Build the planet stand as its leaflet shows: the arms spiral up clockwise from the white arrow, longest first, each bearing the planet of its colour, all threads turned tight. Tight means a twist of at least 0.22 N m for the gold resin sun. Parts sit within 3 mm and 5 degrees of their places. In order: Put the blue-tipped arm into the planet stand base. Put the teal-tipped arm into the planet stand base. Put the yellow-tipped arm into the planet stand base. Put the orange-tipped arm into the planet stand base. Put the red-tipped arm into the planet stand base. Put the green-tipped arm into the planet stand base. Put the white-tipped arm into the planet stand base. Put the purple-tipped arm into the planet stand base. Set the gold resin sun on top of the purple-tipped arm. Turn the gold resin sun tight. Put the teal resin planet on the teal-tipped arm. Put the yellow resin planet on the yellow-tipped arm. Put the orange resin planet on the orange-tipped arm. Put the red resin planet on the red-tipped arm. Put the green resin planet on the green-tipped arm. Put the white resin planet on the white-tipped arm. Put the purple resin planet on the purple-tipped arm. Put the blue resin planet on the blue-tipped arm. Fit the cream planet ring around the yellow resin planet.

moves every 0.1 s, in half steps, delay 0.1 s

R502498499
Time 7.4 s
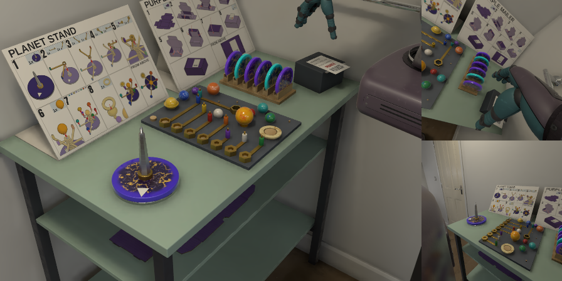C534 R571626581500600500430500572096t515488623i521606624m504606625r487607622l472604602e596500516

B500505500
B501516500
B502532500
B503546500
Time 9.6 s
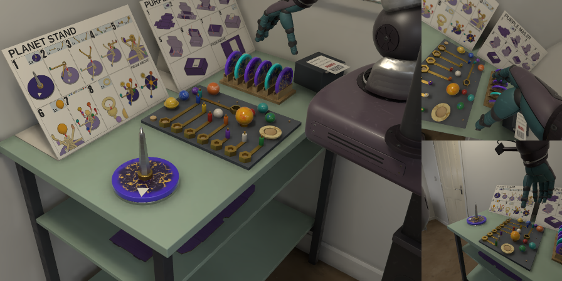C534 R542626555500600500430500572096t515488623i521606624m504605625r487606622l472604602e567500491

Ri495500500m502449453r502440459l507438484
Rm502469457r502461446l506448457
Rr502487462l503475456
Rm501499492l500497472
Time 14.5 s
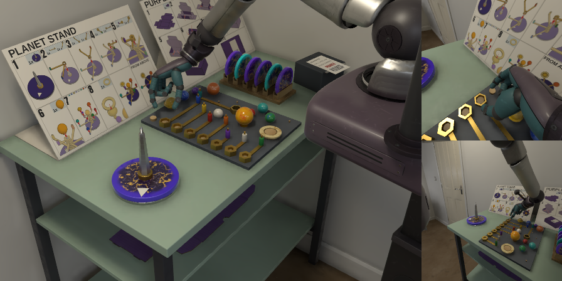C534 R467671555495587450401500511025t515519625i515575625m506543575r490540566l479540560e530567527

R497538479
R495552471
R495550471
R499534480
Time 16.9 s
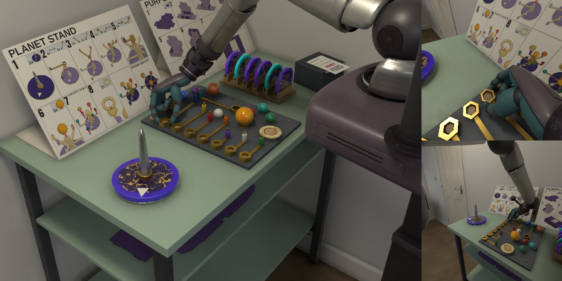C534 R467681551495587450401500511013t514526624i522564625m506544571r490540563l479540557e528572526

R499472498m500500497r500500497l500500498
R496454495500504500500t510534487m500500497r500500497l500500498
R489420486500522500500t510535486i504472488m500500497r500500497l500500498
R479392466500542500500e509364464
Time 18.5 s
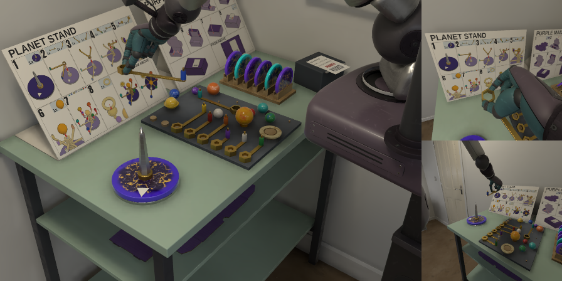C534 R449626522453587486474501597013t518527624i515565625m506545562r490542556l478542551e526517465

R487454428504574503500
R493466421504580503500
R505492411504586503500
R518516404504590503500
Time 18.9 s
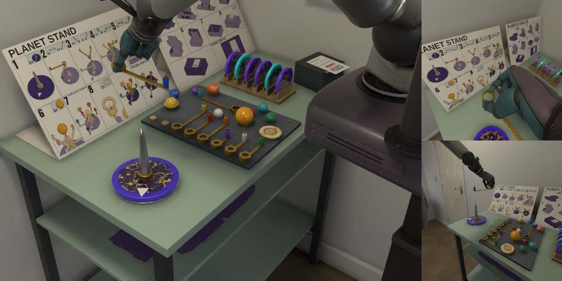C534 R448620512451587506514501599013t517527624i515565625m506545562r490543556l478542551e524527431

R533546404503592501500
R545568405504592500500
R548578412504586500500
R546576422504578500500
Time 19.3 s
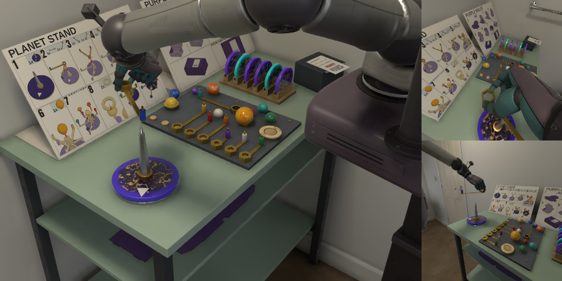C534 R454628497460587529560501580013t517527624i515565625m506545562r490543556l478542551e524547411

R538564437502564499500
R529552450502550499500
R518534469502532499500
Rt501533486
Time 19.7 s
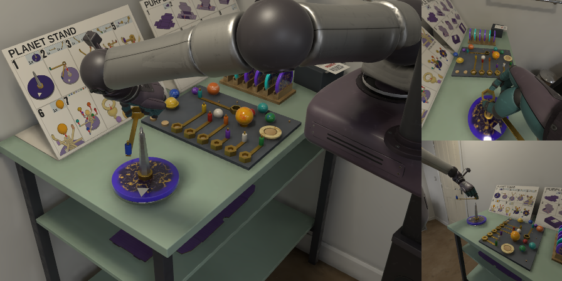C534 R460638488473587542584500554013t516527624i515565625m506545562r490543556l478542551e522559406

hold
R502500499500502500500
hold
R503498501
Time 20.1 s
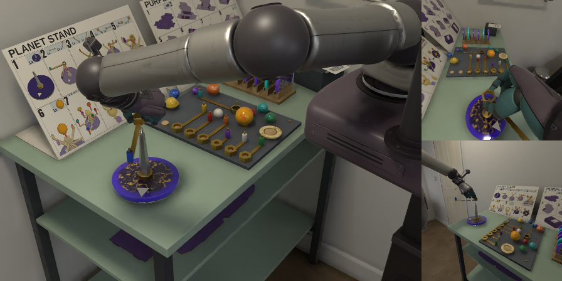C534 R461639486475587543586500550013t514527624i515565625m506545562r490543556l478542551e521562407

hold
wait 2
R504498503
hold
hold
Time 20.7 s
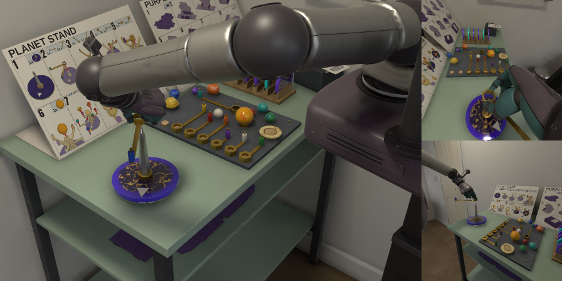C534 R461639487475587543586500550013t513527624i515565625m506545562r490543556l478542551e521562407

hold
R505520497500504500500t505533487i506470486
R507546496500508500500
R507582496500508500500
R506608499498506501500
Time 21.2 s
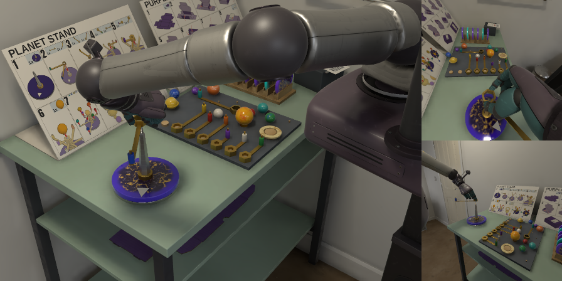C534 R461642487476587544587500549013t514527624i515565625m506545562r490543556l478542551e520564407

R504622500e479582512
R504624500498502501500
R504606500
R504586500
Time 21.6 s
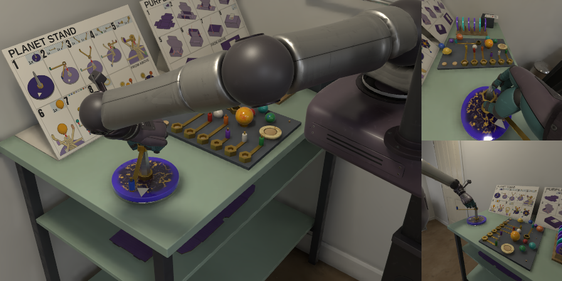C534 R461660486477587544589500546013t514527624i515565625m506545562r490543556l478542551e517575409

R504562498
R504548500
R503536501
R503528501
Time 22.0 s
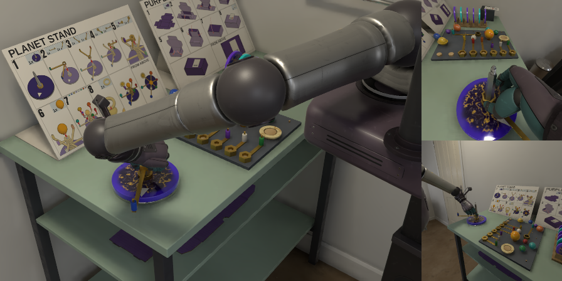C534 R462672486477587544589500546013t514527624i515565625m506545562r490543556l478542551e515583411

R503518501
hold
hold
R503508501500500500500
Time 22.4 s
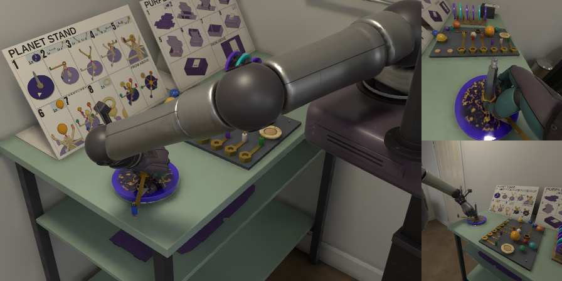C534 R462675486477587544589500546013t514527624i515565624m506545562r490543556l478542551e515585412

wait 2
R503504501t504526491i504477491
R503502501t501509498i501492498
Rt500499500i500501500
Rt500497500i500503500
R503500501501500502500t500495500i500504500
R504494500t500492500i500508501m500499505r500498503l500498504
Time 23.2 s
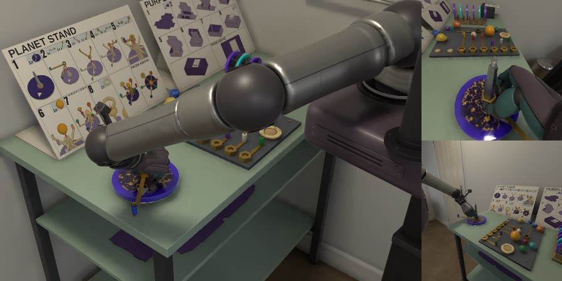C534 R462675486477587544589500546016t515525624i515567625m506545562r490543556l478542551e515585411

R508476489i500506501m500498507r500497504l500499503
R514454478500500500500t500497500m500498508r500498506l501498506
R523418460m500500506l501499503
R536388451499500498500t500501500m500501505l500500502
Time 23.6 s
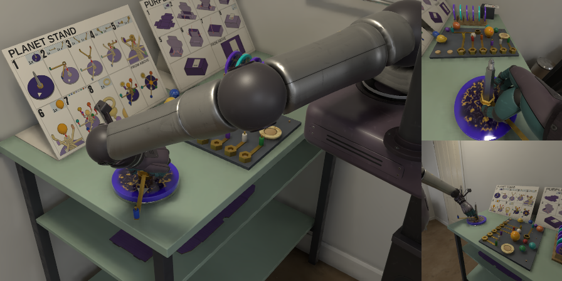C534 R462673485476586545589500546026t515518624i515574626m506543569r490540560l478540554e516583410

R557374475497492499500t500501500r500500502l500500502
R577378516496484497500r500500502e562394450
R590408576496472495500r500500502
R596442620496464495500r500500502l500500502
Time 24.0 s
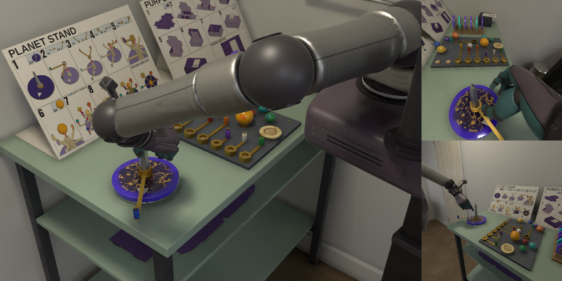C534 R469655480475587543587501550025t515519624i515575626m506543574r490540564l478539558e524568402

R599470648495458494500r500500502
R598484659495452494500
R598490664494448492500
R598494666494446492500
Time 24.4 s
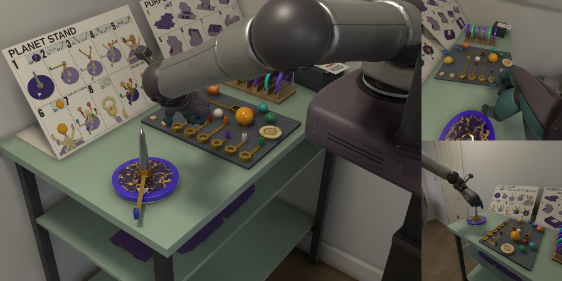C534 R484648501469589534574500567025t515519624i515575626m506543574r490540566l478539559e526556404

R598498666494444492500
R598502666496444491500
R595512663496446491500
R590524658498448492500e470444757
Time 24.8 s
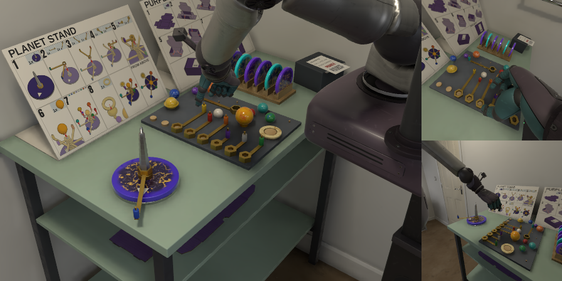C534 R498648526466592520551500586025t515519624i515575626m506543574r490540566l478539559e516541428

R587546651499452494500e480484757
R581568643497456495500e489526743
R572588625498464496500
R562600605498472496500
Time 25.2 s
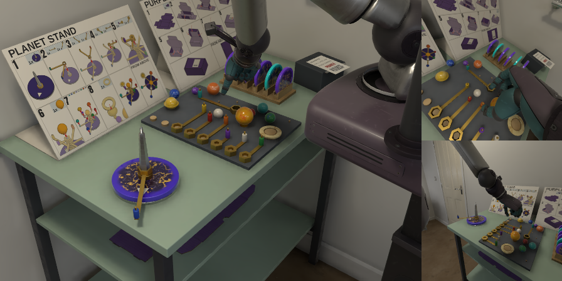C534 R512654550467594510527499596025t515519624i515575626m506543574r490540566l478539559e512536467

R551594582499480498500
R540580565499486498500
R527554542
R516528523500496500500
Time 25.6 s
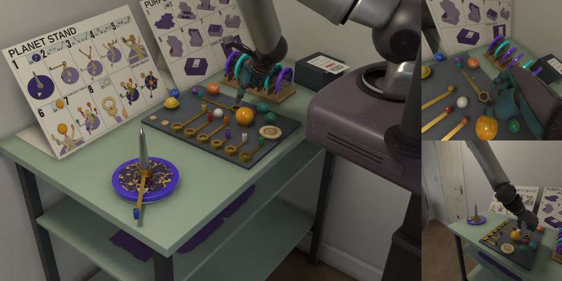C534 R520668565468594504513500599025t515519624i515575626m506543574r490540566l478539559e511549491

R506510508
hold
hold
hold
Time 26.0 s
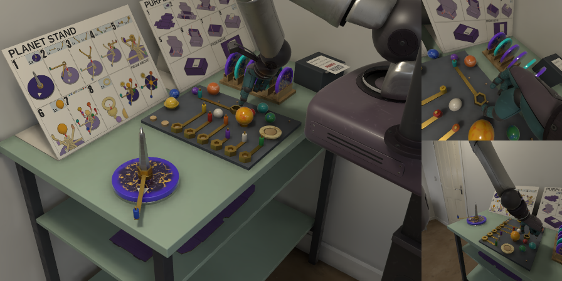C534 R522672567468595504511500599025t515519624i515575626m506543574r490540566l478539559e511552496

hold
hold
R502500499
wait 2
R493518499
R486536498
R481550498
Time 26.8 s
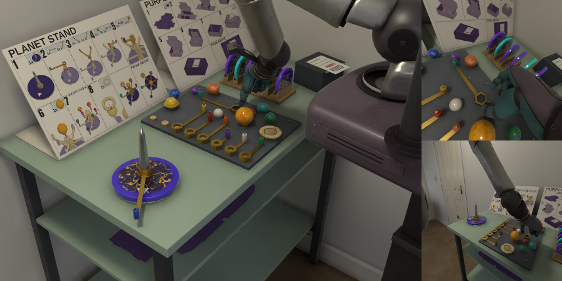C534 R521673567468595504511500599025t515519624i515575626m506543574r490540566l478539559e511553496

R482550500e481556494
R489536501
hold
hold
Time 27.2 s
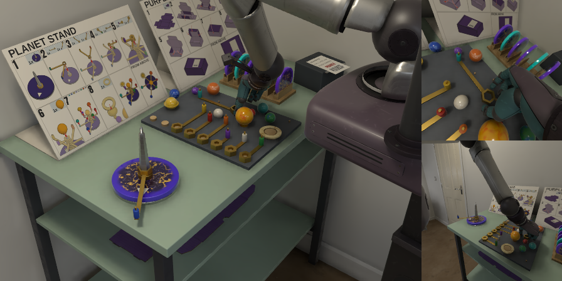C534 R518680567468595504511500599025t515519624i515575626m506543574r490540566l478539559e508561495

hold
hold
Rt500511500i500488500
hold
Rt500511500i500488500
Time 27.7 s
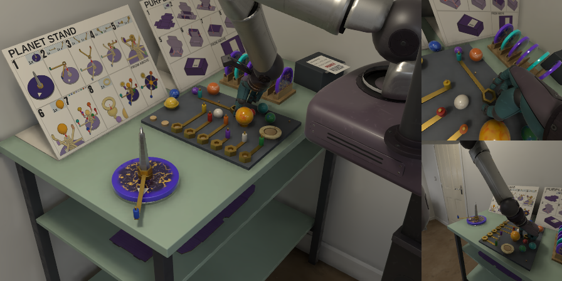C534 R518681567468594504512500599018t515523624i515570626m506543574r490540566l478539559e508562495

Rt500499500i500496499
Rt501512497i502484495m500500499r500500499l501500499
R502502499t503525491i505472489m500500497r500500497l501500497
Rt504535486i507466484
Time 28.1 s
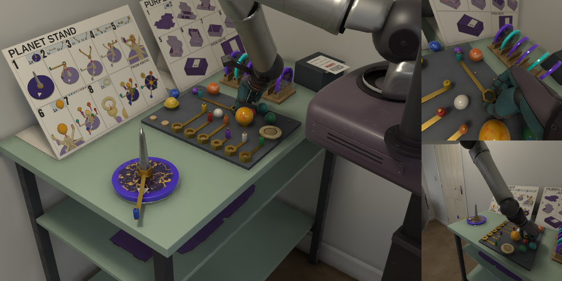C534 R518681567468595504511500599014t515525625i515565626m506544573r490540566l479539559e508562495

Rm500500497r500500497
R503498501t504535485i507466484m500500497r500500497l501500498
R503494501t504534486m500500497l501500498
R503484501t503531488i506469486m500500497r500500497l500500498
R503468501t502523492i504476491m500500497r500500497l500500498
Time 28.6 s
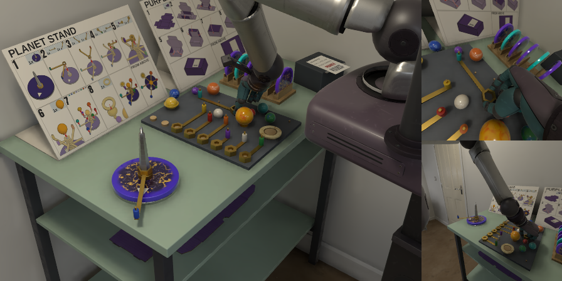C534 R518681567468595504511500599013t515527624i515565625m507544569r490540561l479540555e508562495

R494446487500496500500t501516496i503483495m500500497l500500498
R476420465500486500500m500500497r500501497l500501498
R456400437500474500500m500500497l500501498e519394444
R440390414500462500500m500501498e524384426
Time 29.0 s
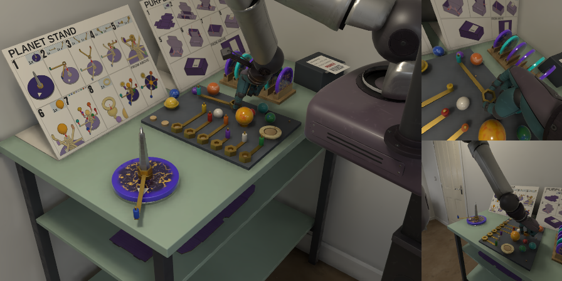C534 R517674566468595503510500600014t515526624i515565626m507544565r491540558l479540553e509554493

R430390396500456500500
R422392386498452501500t502521493i503480493m500501499r499501499l500501499
R419396384498450501500t503525492i504477491
R418398382498450501500t503528490i504473489r499502499e570388424
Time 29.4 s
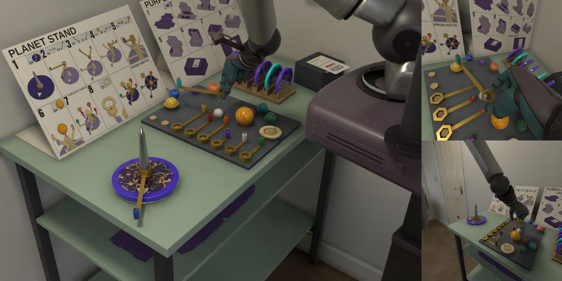C534 R506657551468595496488500599014t515526624i515565626m507545563r490541557l479541551e514536480

R415404379500448500500t503530489i504470488
R412412374500446500500t504533487i505467485
R409424368500444500500t504535486i505466484
R406440366498442501500e564440462
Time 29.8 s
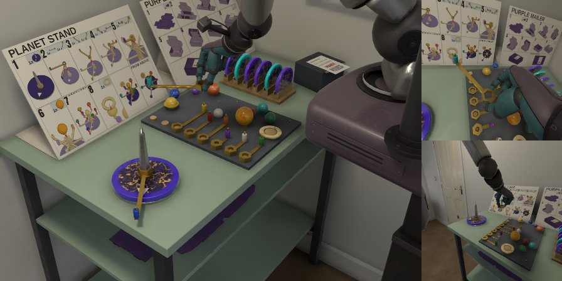C534 R493641532471595488461500592013t514527624i517565626m507545563r490543556l478542551e525519468

R402462363499442503500t505535486i506466484
R401490361499440503500
R405512364498442501500
R413524376498448501500t505534486
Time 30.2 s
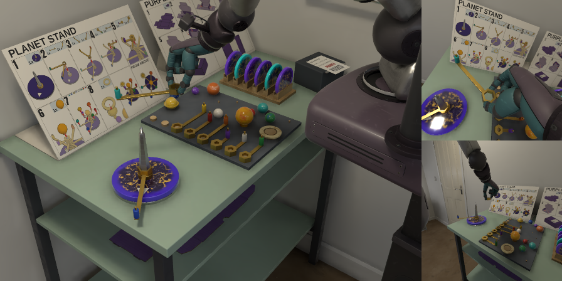C534 R477634510476595479434500575013t514527624i515565625m507545563r490543556l478542551e532511462

R427526395498456501500t505530488i506470487e471526485
R443522414500464500500t505533487i506468486e472526485
R461516439501474502500e479520488
R479508466t503526491i505474490e487512495
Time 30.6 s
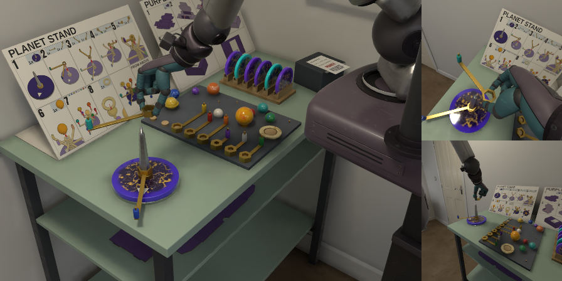C534 R464638492482595473417500556013t516527624i515565625m507545563r490543556l478542551e529515460

Rt502517495i503482494m500500499r500501499l500501499e493506499
R500500496498498501500t502515496i501484495
R502498499t503516496i499483495
Ri501483495l500500501
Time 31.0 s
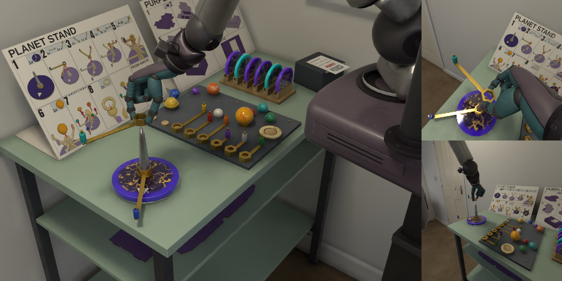C534 R461640487484595472413500550014t515526624i517565626m507545562r490543555l478542550e527516460

hold
hold
R501516502
R501538502
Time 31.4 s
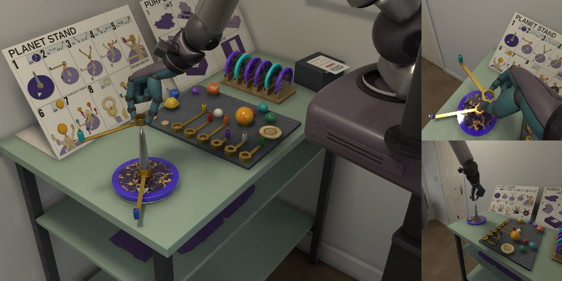C534 R461640487484594472413500550014t516526624i515565626m507545562r490544555l477543551e527516460

R499572503e441562480
R501594502
R501606502t501517495m500500501
R502606499
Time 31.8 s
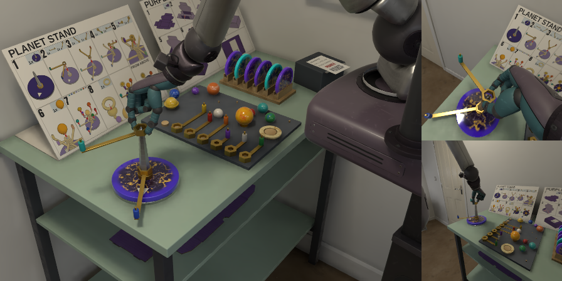C534 R461649488484594471413500550014t516526624i515565626m507545562r490544555l477543551e520523458

R504592500
R504574500e457574485
R504556500
R503542501
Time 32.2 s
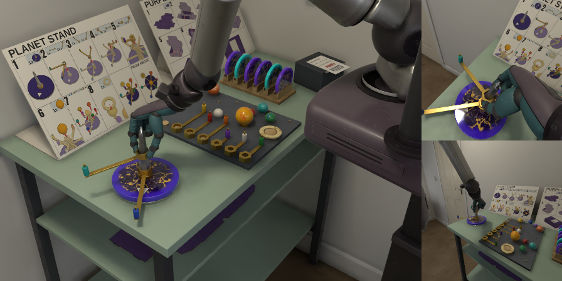C534 R461664487484594471413500550014t516526624i515565626m507545562r490544555l477543551e511537457

R503534501
R503528501t500517496
hold
R502510499
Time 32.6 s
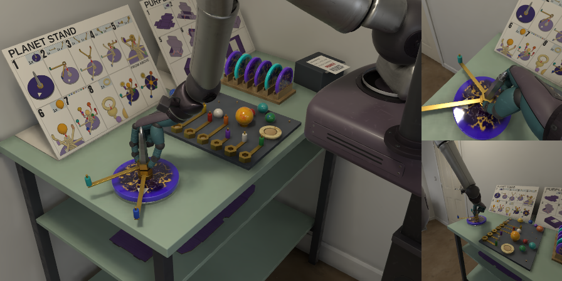C534 R461671488484594471413500550014t516526624i515565626m507545562r490544555l477543551e507544456

Rt501519494i503481494l501499500
Rt502523493i504478493
Rt502527491i504475491
Rt503530489i505472488
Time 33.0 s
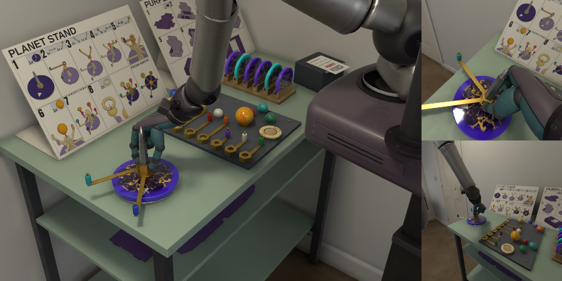C534 R461672488483594472413500550014t515526624i515565626m507545562r490544555l478542551e507545456

R504502498t502524493i504477492
R502500499t501508498i502492498
R502498499t500499500i500501500
Rt500497500i500504500
Rt500495500i500505500
Rt500492500i500510500m500499505r500498504l500499504
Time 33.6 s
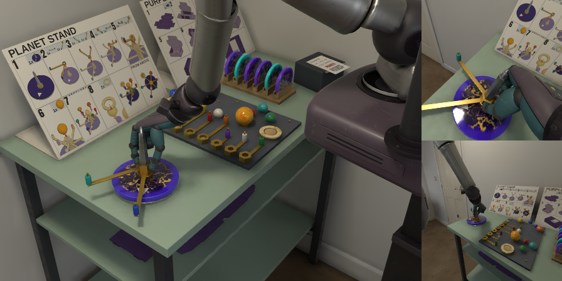C534 R461672488484594472413500550017t515523624i515567626m507545563r490544555l478542551e507544456

R505494502i500507500m500499506r500496505l500499503
R508478507t500499500m500500506r500498505l501498506
R511460514500504500500m499500506l501500503
R516454528500524500500i500499500m499500505r500500502l500500503
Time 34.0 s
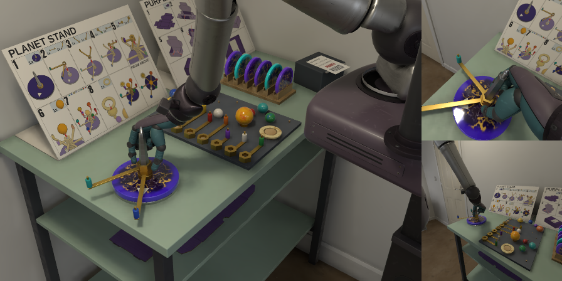C534 R461671488484594472413500550028t515517624i515575626m507544568r490540560l478540554e507544456

R520460541499548503500m500499504r500500502l500500502e516470470
R524476549498570501500m500500502r500500502e511490446
R525488550499580503500r500500502e505510428
R525496552499586503500m500500501r500500502l501500501e504522416
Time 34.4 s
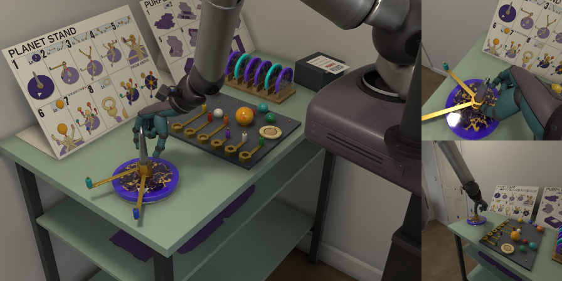C534 R463665493478594475425500566025t515519624i515574626m506543573r490541563l478540558e510539453

R525502552499590503500r500500502e502536408
R523504551499592503500r500500502e503550396
R520506550500592504500l500499501
R519508549500592504500
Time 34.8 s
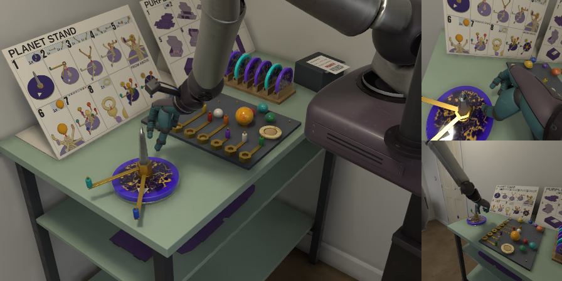C534 R466665502468594487464500593025t515519624i515574626m506543574r490541565l479540559e510542441

R518510547500590504500
R517508545500590504500
R516508546502590504500
R516508546502590504500e500620449
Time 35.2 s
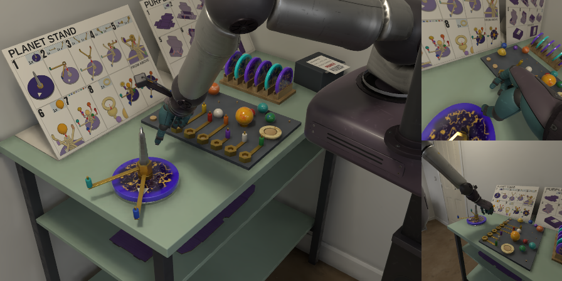C534 R469666511464593504512500599025t515519624i515574626m506543574r490540566l478539560e511555425

R514510547502590504500e492610479
R514510547504590503500e483598511
R515510548503590501500
R515510548503592501500
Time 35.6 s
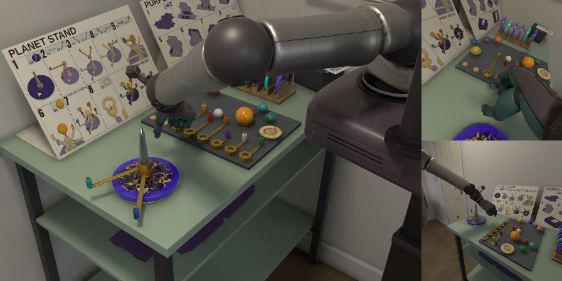C534 R471668519468592522558501582025t515519624i515574626m506543574r490540566l478539560e510573420

R514508551503592501500
R514510551503590501500
R514510551503588501500
R513508549503584501500
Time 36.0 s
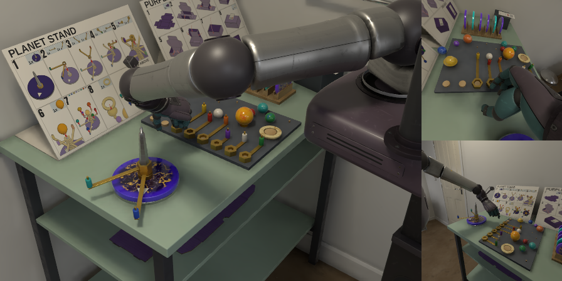C534 R473670528482592536590500544025t515519624i515574626m506543574r490540566l478539560e505583431

R513508545503576501500
R509504538502564499500
R510504531502552499500
hold
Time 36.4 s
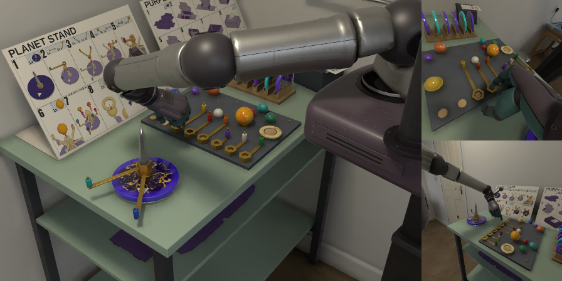C534 R475671535499591542600500502025t515519624i515574626m506543574r490540566l478539560e500588450

R505500511500518500500
hold
hold
hold
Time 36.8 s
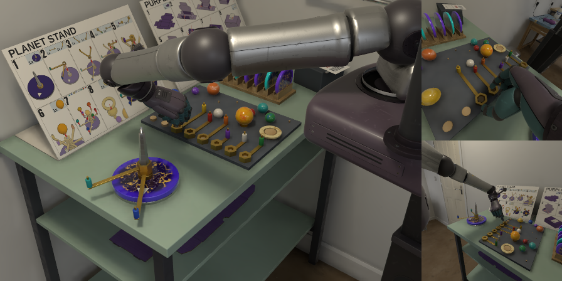C534 R476671538506591542599500487025t515519624i515574626m506543574r490540566l478539560e500590458

hold
R504520507
R503538516
R504552522
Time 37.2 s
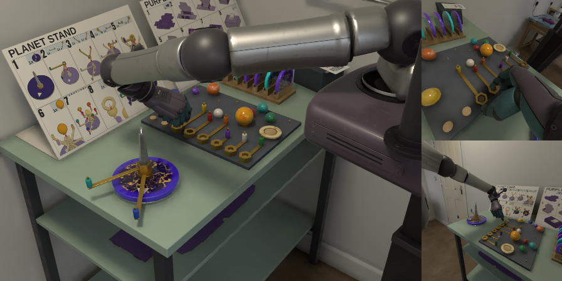C534 R476673538506591542599500487025t515519624i515574626m506543574r490540566l478539560e500590459

R505550524
R506536517
hold
R504506503
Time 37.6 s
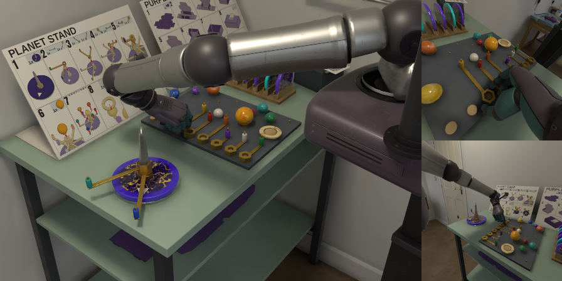C534 R476680541506591542599499487025t515519624i515574626m506543574r490540566l478539560e501596464

hold
hold
Rt500506500i500493500
Rt500512500i500487500
Rt500512500
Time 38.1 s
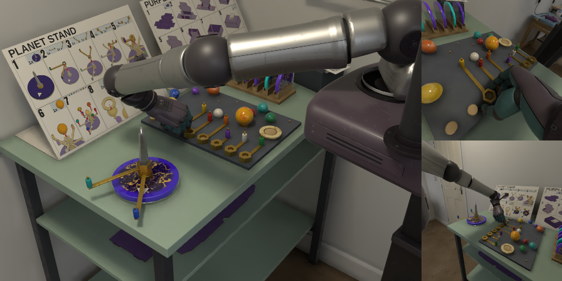C534 R476681542506591542599500487021t515521624i515571626m506543574r490540566l478539560e501596465

Rt500507500
Rt500506498i501490497
Rt501519494i503478492m500500497r500500498l501501498
Rt503530488i506468486r500500497
R502496499t503532487i506468485m500500497l501500497
R502488499t503533486i506466484m500500497r500500497l501500497
